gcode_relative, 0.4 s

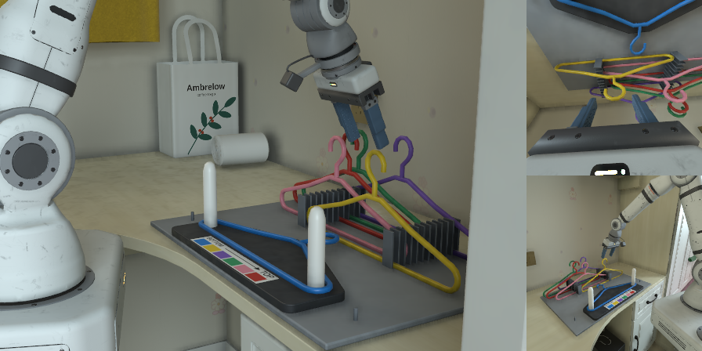R 556 248 219, 39 15 -91, -36 93 0, 64. Base. Camera 225 -839 413, 14 96 -22, 99 -15 0

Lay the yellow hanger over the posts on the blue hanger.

G91 G1 X17.0 Y5.7 Z-36.4 A-0.1 B0.2 C0.0 S24.0
